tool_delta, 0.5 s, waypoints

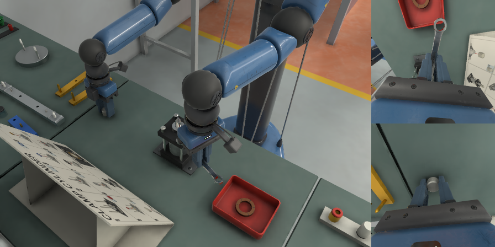R -269 733 728, -2 100 -3, 81 0 -59, 27. L 31 617 446, 2 100 2, -83 2 -55, 13. Base. Camera 1599, -1 74 67, 100 1 0

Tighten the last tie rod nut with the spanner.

R498501498499500501473 L500512499497500509488 B500500499
